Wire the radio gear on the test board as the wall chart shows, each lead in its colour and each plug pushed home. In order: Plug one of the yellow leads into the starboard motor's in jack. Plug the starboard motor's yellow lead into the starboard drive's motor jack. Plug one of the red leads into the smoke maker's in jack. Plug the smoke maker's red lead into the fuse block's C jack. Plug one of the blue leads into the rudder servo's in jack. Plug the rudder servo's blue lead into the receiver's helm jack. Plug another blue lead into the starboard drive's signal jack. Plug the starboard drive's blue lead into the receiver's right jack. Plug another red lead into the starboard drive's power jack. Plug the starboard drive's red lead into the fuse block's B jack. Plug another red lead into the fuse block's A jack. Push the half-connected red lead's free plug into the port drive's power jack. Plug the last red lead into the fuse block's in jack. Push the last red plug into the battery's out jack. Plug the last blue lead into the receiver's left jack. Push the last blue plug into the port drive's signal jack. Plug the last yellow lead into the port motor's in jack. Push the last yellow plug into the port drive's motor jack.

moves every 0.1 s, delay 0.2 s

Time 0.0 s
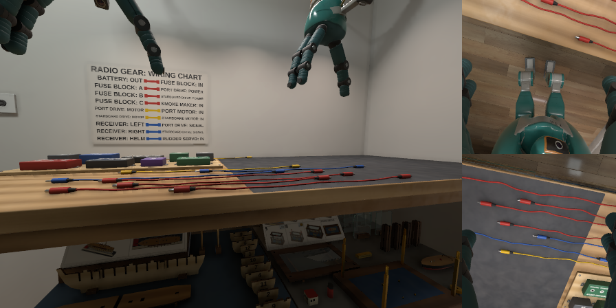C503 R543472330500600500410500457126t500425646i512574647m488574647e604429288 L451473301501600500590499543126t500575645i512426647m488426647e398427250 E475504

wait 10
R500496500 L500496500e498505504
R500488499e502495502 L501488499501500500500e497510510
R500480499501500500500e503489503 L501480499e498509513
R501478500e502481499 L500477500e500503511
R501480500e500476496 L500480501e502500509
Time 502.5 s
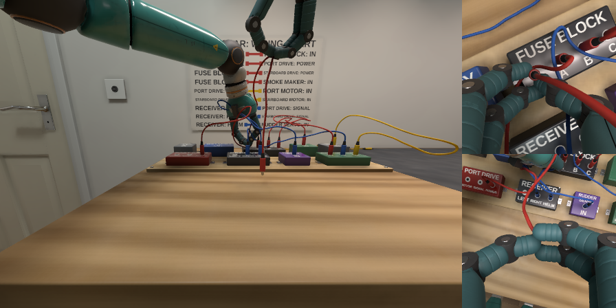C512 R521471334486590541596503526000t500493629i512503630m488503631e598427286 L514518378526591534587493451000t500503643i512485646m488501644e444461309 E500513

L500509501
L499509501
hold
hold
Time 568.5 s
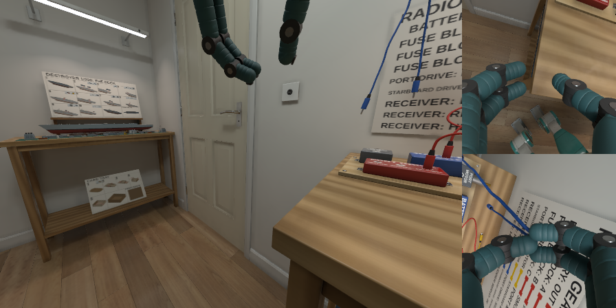C513 R604423350519582554521443579000t500490629i512500630m488498629e610428269 L507483298547582533579478442026t500522646i512479647m488479647e406430286 E500513

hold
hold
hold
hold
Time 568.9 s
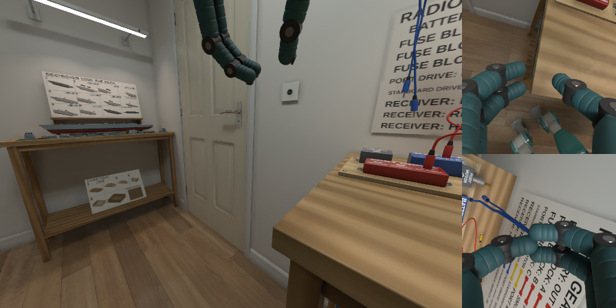C513 R604423350519582554521443579000t500490629i512500630m488498629e610428269 L507483298547582533579478442026t500522646i512479647m488479647e406430286 E500513

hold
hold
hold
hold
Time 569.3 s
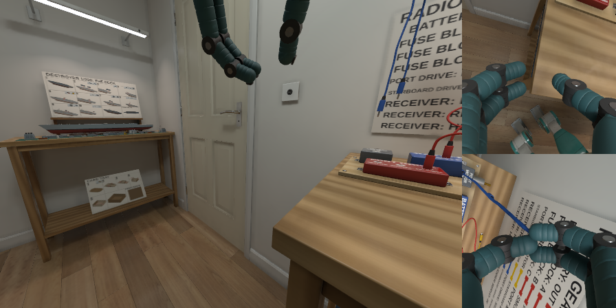C513 R604423350519582554521443579000t500490629i512500630m488498629e610428269 L507483298547582533579478442026t500522646i512479647m488479647e406430286 E500513

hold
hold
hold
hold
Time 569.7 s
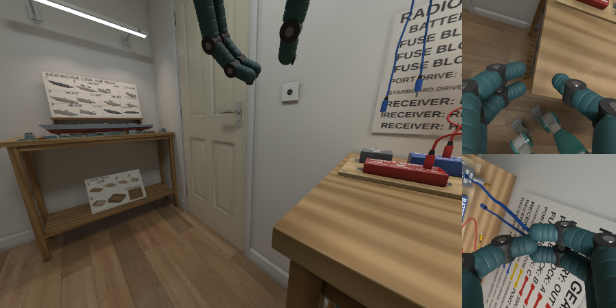C513 R604423350519582554521443579000t500490629i512500630m488498629e610428269 L507483298547582533579478442026t500522646i512479647m488479647e406430286 E500513

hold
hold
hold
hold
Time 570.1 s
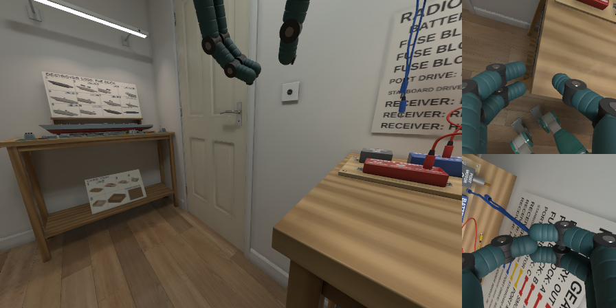C513 R604423350519582554521443579000t500490629i512500630m488498629e610428269 L507483298547582533579478442026t500522646i512479647m488479647e406430286 E500513

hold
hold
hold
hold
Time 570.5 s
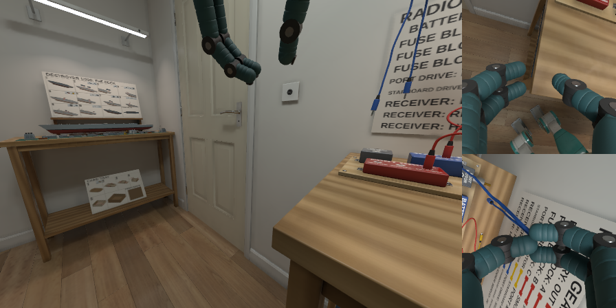C513 R604423350519582554521443579000t500490629i512500630m488498629e610428269 L507483298547582533579478442026t500522646i512479647m488479647e406430286 E500513

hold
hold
B500500498
B501502488
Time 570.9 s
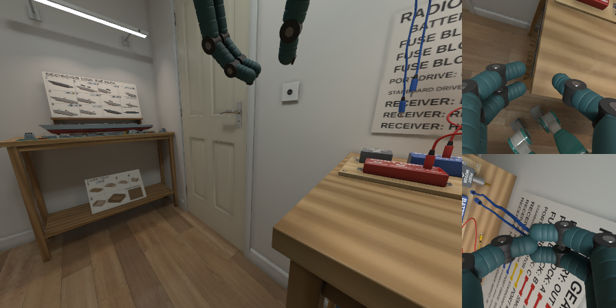C513 R604423350519582554521443579000t500490629i512500630m488498629e610428269 L507483298547582533579478442026t500522646i512479647m488479647e406430286 E500513

B504505473
B506509457
B507511444
R499500500 B508512436
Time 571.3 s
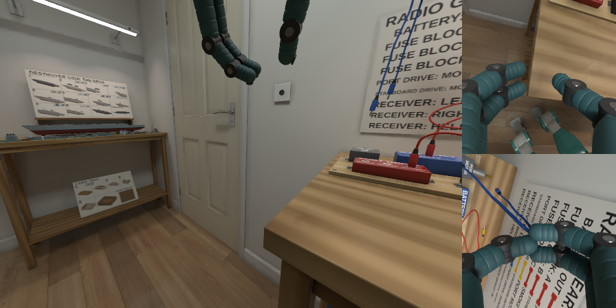C513 R606423349520582554522443579000t500490629i512500630m488498629e610428270 L509482298547582532578479441026t500522646i512479647m488479647e406430286 E500513

B509512433
B509512435
B508511442
B506509452
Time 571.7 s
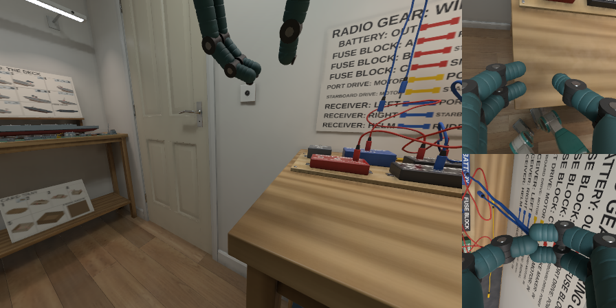C512 R610424348521582554523443578000t500490629i512500630m488498629e613429270 L512484299547582531577479440026t500522646i512479647m488479647e409432287 E500513

B504506466
B502503482
B501502491
B501504484
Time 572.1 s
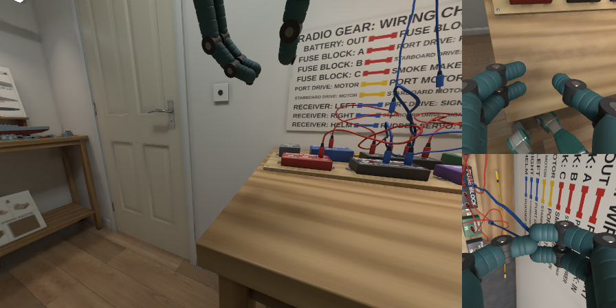C513 R605424351519582554521443579000t500490629i512500630m488498629e611430271 L508484299547582533579479442026t500522646i512479647m488479647e407432287 E500513

B501507467
B502510451
B503513441
B504515435
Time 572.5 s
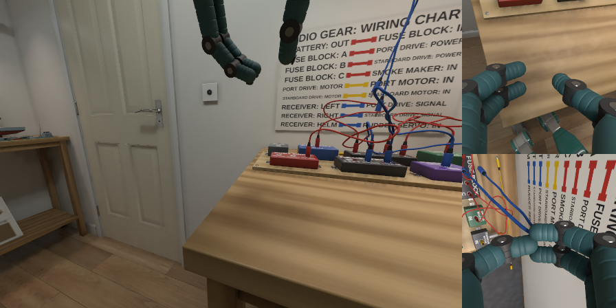C513 R604425351519582554521443579000t500490629i512500630m488498629e610430271 L508484299546582533579478442026t500522646i512479647m488479647e407432287 E500513

B504515433
B503513436
B503512444
B502509456
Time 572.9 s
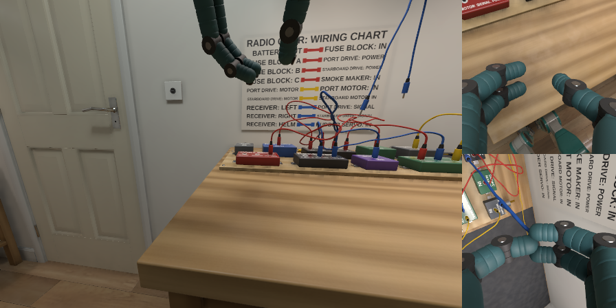C511 R606421348520582554523443579000t500490629i512500630m488498629e609426270 L508481299547582532577478440026t500522646i512479647m488479647e406429287 E500513

B501506471
B501503487
hold
hold
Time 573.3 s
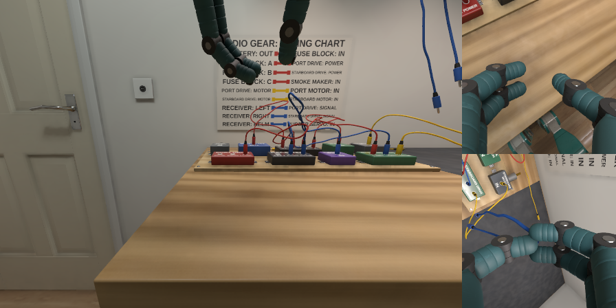C512 R608425356519582554521443579000t500490629i512500630m488498629e614430275 L511485304547582533579478442026t500522646i512479647m488479647e410432292 E500513

hold
hold
hold
hold
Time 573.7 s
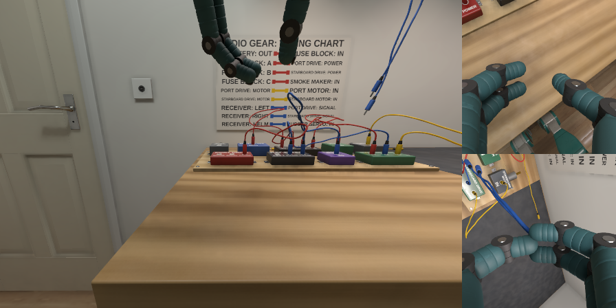C512 R608425355519582554521443579000t500490629i512500630m488498629e613430275 L511485304547582533578479442026t500522646i512479647m488479647e410432292 E500513

hold
hold
hold
hold
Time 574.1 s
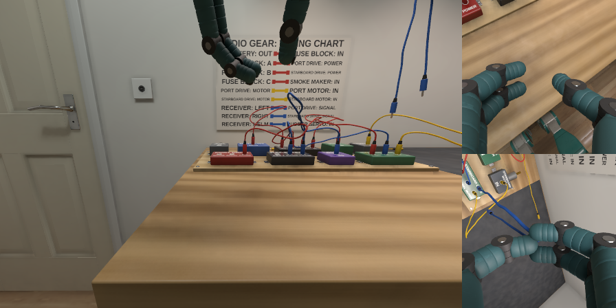C512 R608425356519582554521443579000t500490629i512500630m488498629e613430275 L511485304547582533578478442026t500522646i512479647m488479647e410433292 E500513

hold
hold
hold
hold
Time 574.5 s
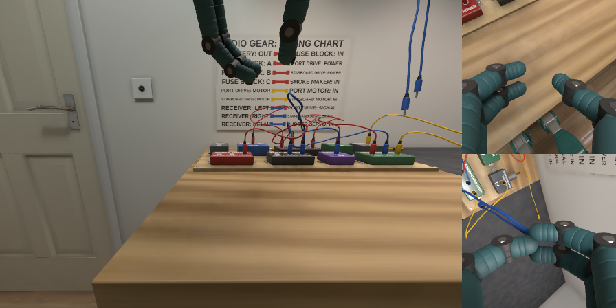C512 R608425356519582554521443579000t500490629i512500630m488498629e613430275 L511485304547582533579478442026t500522646i512479647m488479647e410433292 E500513

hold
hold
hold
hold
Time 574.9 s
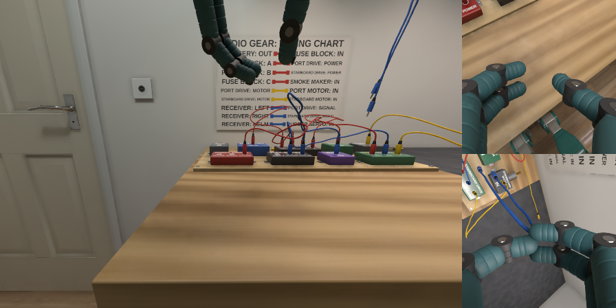C512 R608425356519582554521443579000t500490629i512500630m488498629e613430275 L511485304547582533579478442026t500522646i512479647m488479647e410433292 E500513

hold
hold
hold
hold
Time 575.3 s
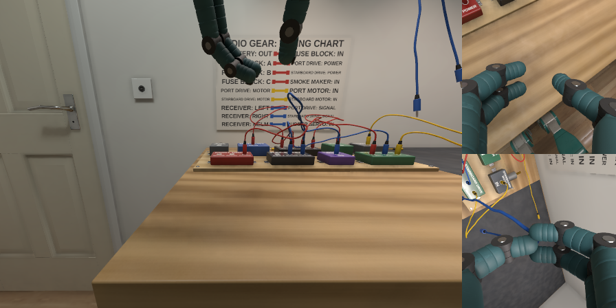C512 R608425356519582554521443579000t500490629i512500630m488498629e613430275 L511485304547582533579478442026t500522646i512479647m488479647e410433292 E500513

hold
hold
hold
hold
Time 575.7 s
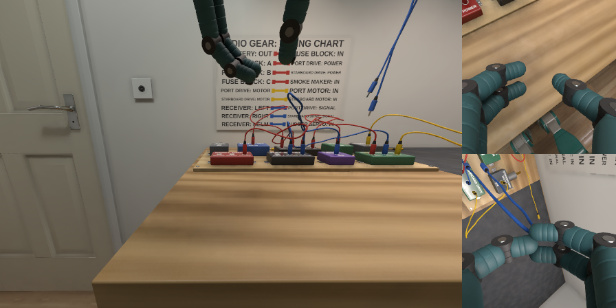C512 R608425356519582554521443579000t500490629i512500630m488498629e613430275 L511485304547582533579478442026t500522646i512479647m488479647e410433292 E500513

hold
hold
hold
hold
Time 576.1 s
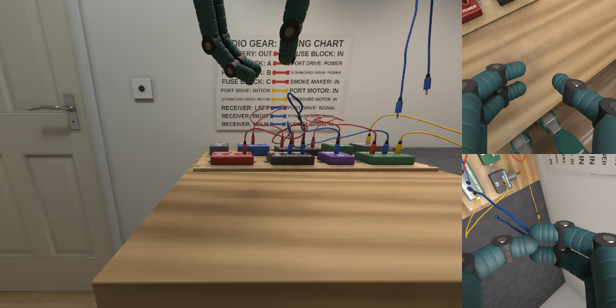C512 R608425356519582554521443579000t500490629i512500630m488498629e613430275 L511485304547582533579478442026t500522646i512479647m488479647e410433292 E500513

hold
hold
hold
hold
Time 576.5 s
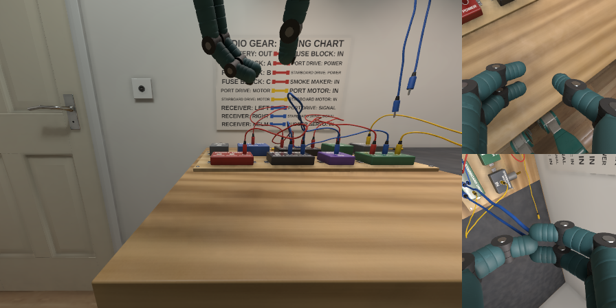C512 R608425356519582554521443579000t500490629i512500630m488498629e613430275 L511485304547582533579478442026t500522646i512479647m488479647e410433292 E500513

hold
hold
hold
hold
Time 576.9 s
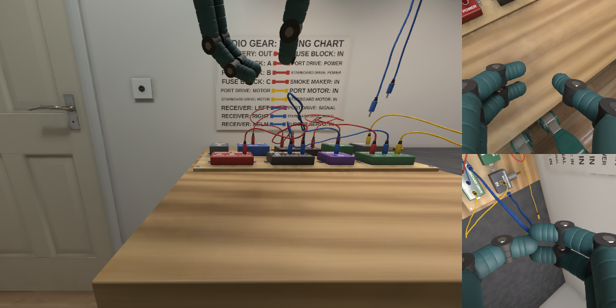C512 R608425356519582554521443579000t500490629i512500630m488498629e613430275 L511485304547582533579478442026t500522646i512479647m488479647e410433292 E500513

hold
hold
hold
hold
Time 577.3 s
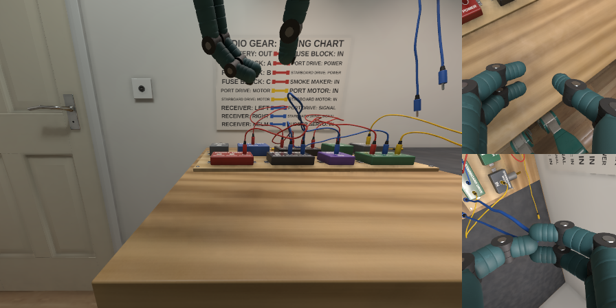C512 R608425356519582554521443579000t500490629i512500630m488498629e613430275 L511485304547582533579478442026t500522646i512479647m488479647e410433292 E500513

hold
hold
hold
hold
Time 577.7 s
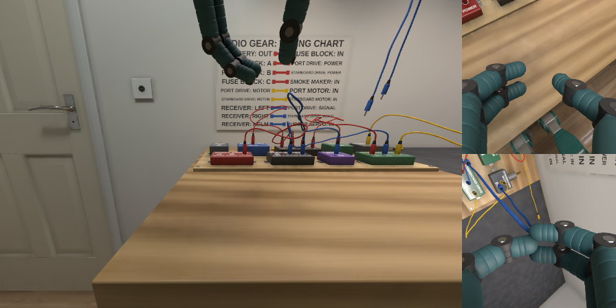C512 R608425356519582554521443579000t500490629i512500630m488498629e613430275 L511485304547582533579478442026t500522646i512479647m488479647e410433292 E500513

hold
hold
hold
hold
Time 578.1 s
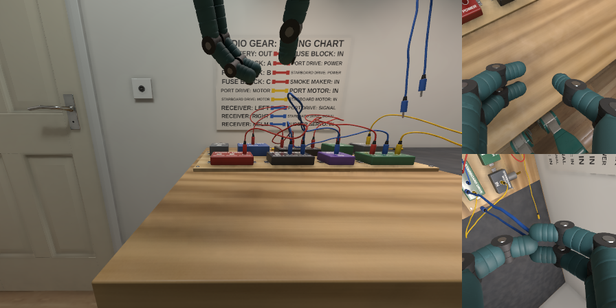C512 R608425356519582554521443579000t500490629i512500630m488498629e613430275 L511485304547582533579478442026t500522646i512479647m488479647e410433292 E500513

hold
R484501496499499501500 L481503512
R468502492498497503500 L462506523
R460502491498496504500 L454509527
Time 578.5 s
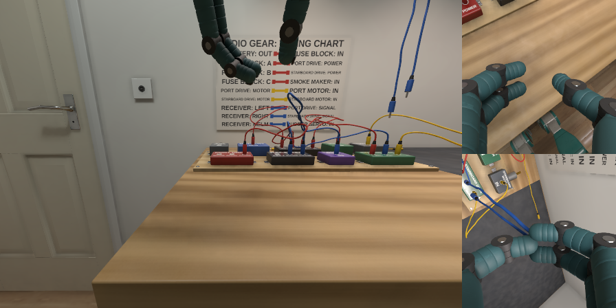C512 R607425355519582554521443579000t500490629i512500630m488498629e613430275 L510485305547582533578479442026t500522646i512479647m488479647e410433292 E500513

R461502491498497504500e494494503 L456510526
R464503491497497503500e493491500 L462514523
R464502491497497504500e492492501 L468518520
R462502491497497504500e492492501 L476518515
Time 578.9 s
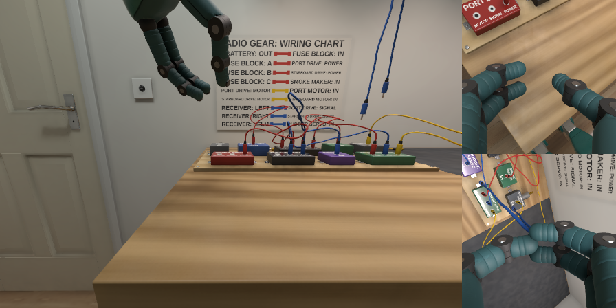C512 R591426351512584552520446582000t500490629i512500630m488498629e612429276 L491489316547582533578478442026t500522646i512479647m488479647e392440284 E500513

R462502491497496504500e492492502 L485514509
R463502490498496504500e491494504 L494508504501500500500
R464503491498497504500e490496506 L499503501
R463502491497497504500
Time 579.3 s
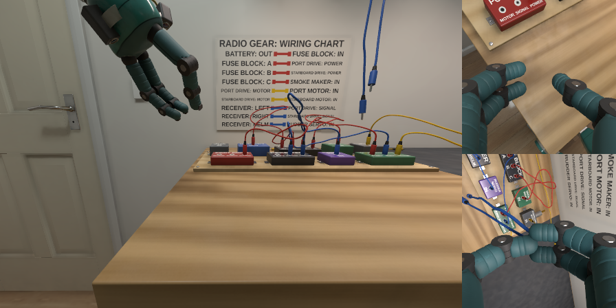C512 R574427347505587549519451585000t500490629i512500630m488498629e608426277 L482496322547582533578479442026t500522646i512479647m488479647e384446278 E500513

R462501491498496504500
R463503491498496503500
R463503491497497503500
R463502491497497504500
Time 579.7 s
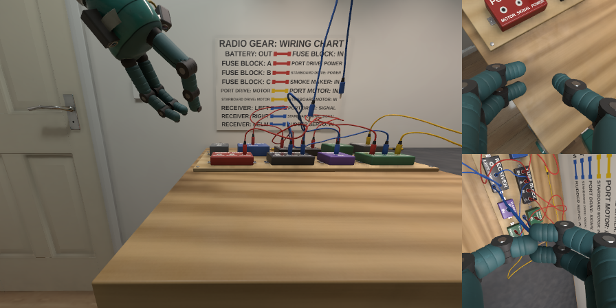C512 R557428343498588547517454587000t500490629i512500630m488498629e603424280 L482497322547582533578479442026t500522646i512479647m488479647e384446278 E500513

R463502492498497504500e485495506
R463502491498496504500
R463502491498496504500
R465504492498497504500
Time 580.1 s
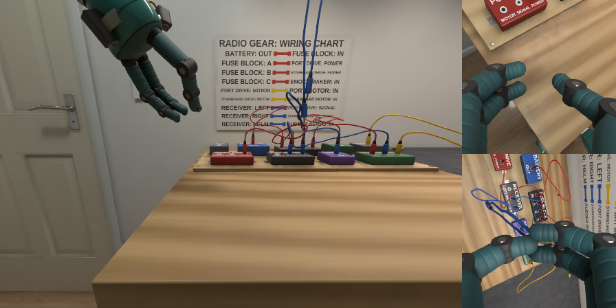C512 R540429340491590543515458590000t500490629i512500630m488498629e596422283 L482496322547582533578479442026t500522646i512479647m488479647e384446278 E500513

R468506493497497503500
R476509494498497502500
R484513496499498502500
R492518498
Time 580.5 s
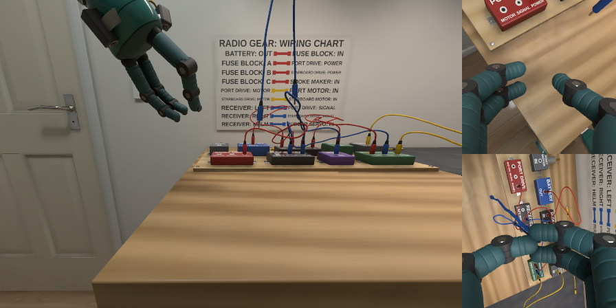C512 R525431336485591539512463592000t500490629i512500630m488498629e589421287 L482496322547582533578479442026t500522646i512479647m488479647e384446278 E500513

R498522499e509507501
R501522500
R501522500
R500523500
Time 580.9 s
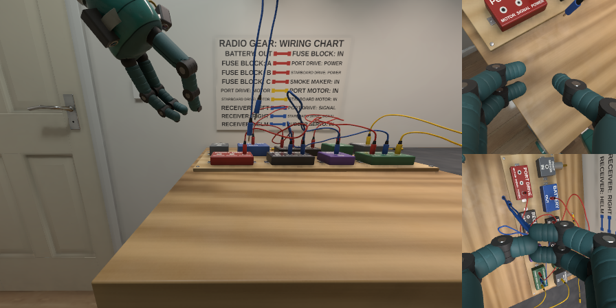C512 R522439335483591539512463592000t500490629i512500630m488498629e590424289 L482496322547582533578479442026t500522646i512479647m488479647e384446278 E500513

R500522500
R500521500 L501501500
R500520499 L503503499
R500518499 L505505499
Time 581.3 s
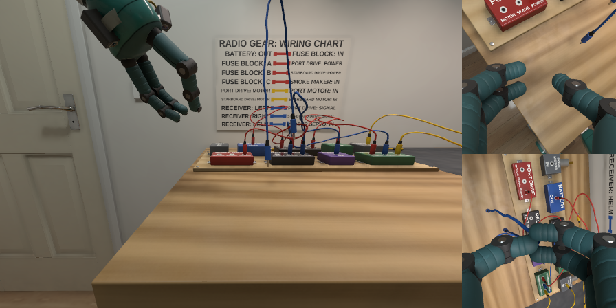C512 R522449335483591539512463592000t500490629i512500630m488498629e594429289 L482497322547582533578479442026t500522646i512479647m488479647e384446278 E500513

R499515500 L507507499
R498511500 L508508499
R498509500 L509509499
R496507500 L509509500
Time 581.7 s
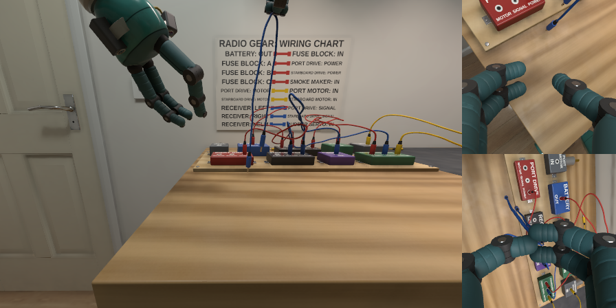C512 R522457335483591539512463592000t500490629i512500630m488498629e596432290 L484499321547582533578479442026t500522646i512479647m488479647e385447280 E500513

R495506500 L509509499e506500507
R492504500e496498501 L509509499
R490503499 L509509499
R488501499 L509509499
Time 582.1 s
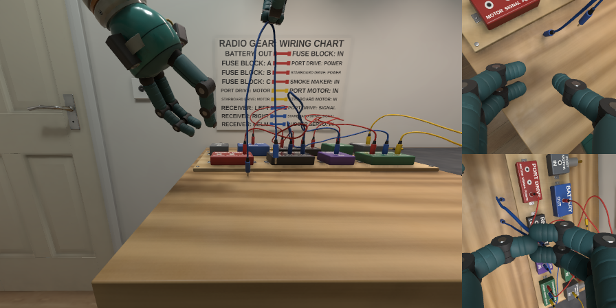C512 R520460335483591538512463592000t500490629i512500630m488498629e596433291 L488503321547582533578479442026t500522646i512479647m488479647e388447284 E500513

R488502500 L509509499
R488502500 L509509500
R488502499 L508508499
R493501499 L505505499
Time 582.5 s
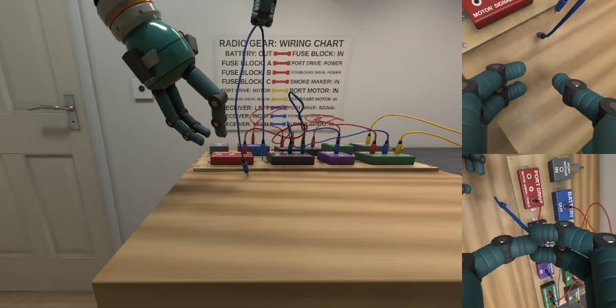C512 R515460335483591539512463592000t500490629i512500630m488498629e592432293 L492507321547582533579479442026t500522646i512479647m488479647e392449288 E500513

hold
R500500500
hold
hold
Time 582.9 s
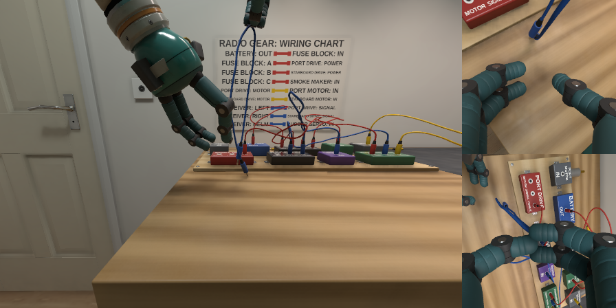C512 R512461335483591539512463592000t500490629i512500630m488498629e589432294 L494509320547582533579479442026t500522646i512479647m488479647e394450290 E500513

hold
hold
L499500500
hold
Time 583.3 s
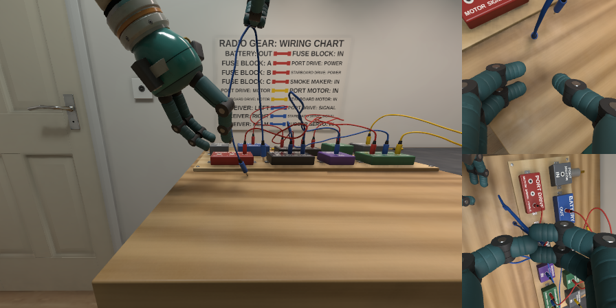C512 R512461335483591539512463592000t500490629i512500630m488498629e589432294 L494509320547582533578479442026t500522646i512479647m488479647e394450290 E500513

hold
hold
hold
hold
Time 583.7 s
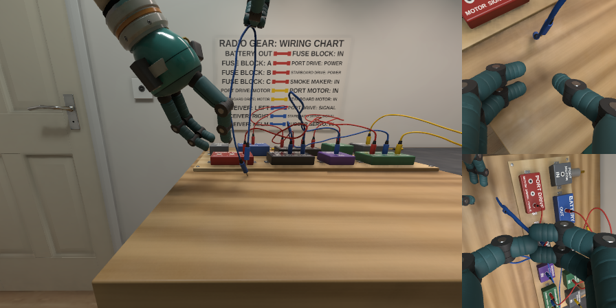C512 R512461335483591539512463592000t500490629i512500630m488498629e589432294 L494509320547582533578479442026t500522646i512479647m488479647e394450290 E500513

hold
hold
hold
hold
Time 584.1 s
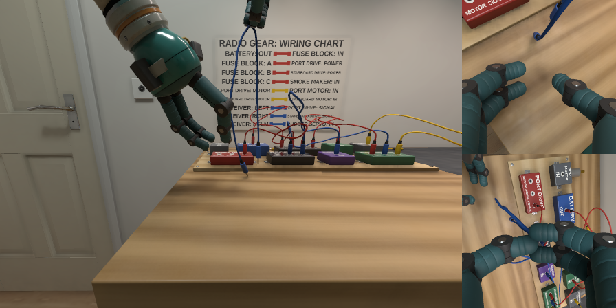C512 R512461335483591539512463592000t500490629i512500630m488498629e589432294 L494509320547582533578479442026t500522646i512479647m488479647e394450290 E500513

hold
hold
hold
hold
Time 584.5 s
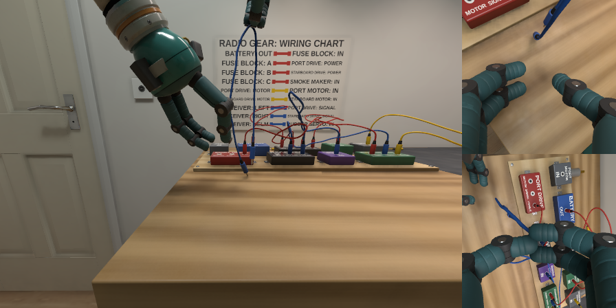C512 R512461335483591539512463592000t500490629i512500630m488498629e589432294 L494509320547582533578479442026t500522646i512479647m488479647e394450290 E500513

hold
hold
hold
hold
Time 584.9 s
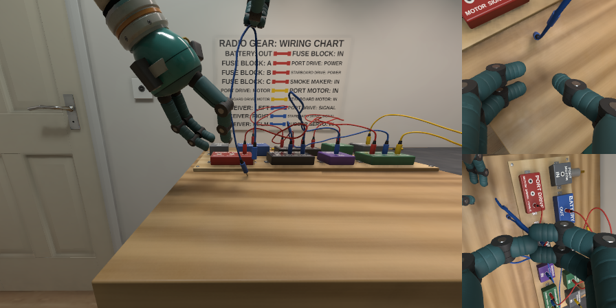C512 R512461335483591539512463592000t500490629i512500630m488498629e589432294 L494509320547582533578479442026t500522646i512479647m488479647e394450290 E500513

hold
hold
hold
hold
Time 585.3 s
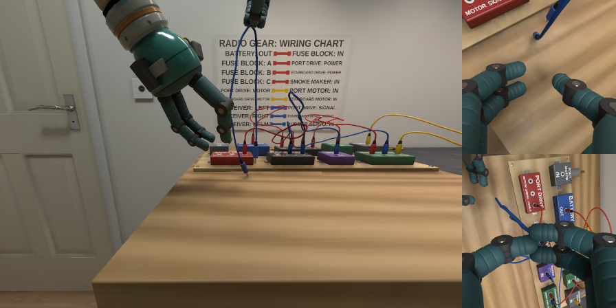C512 R512461335483591539512463592000t500490629i512500630m488498629e589432294 L494509320547582533578479442026t500522646i512479647m488479647e394450290 E500513

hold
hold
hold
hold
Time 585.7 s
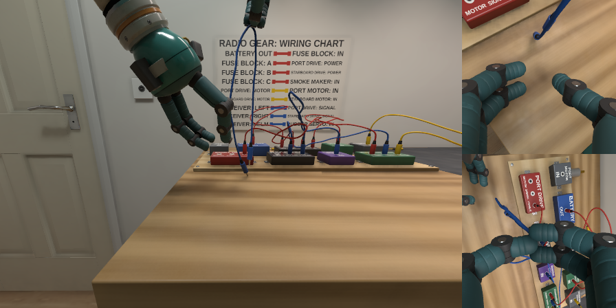C512 R512461335483591539512463592000t500490629i512500630m488498629e589432294 L494509320547582533578479442026t500522646i512479647m488479647e394450290 E500513

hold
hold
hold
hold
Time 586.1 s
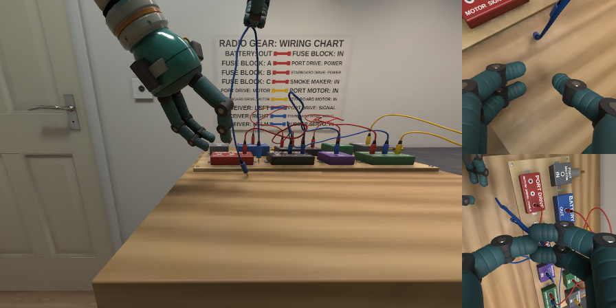C512 R512461335483591539512463592000t500490629i512500630m488498629e589432294 L494509320547582533578479442026t500522646i512479647m488479647e394450290 E500513

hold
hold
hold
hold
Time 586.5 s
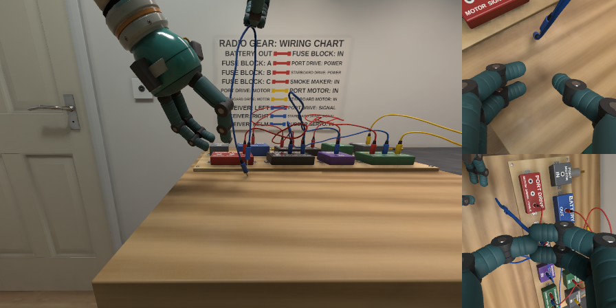C512 R512461335483591539512463592000t500490629i512500630m488498629e589432294 L494509320547582533578479442026t500522646i512479647m488479647e394450290 E500513

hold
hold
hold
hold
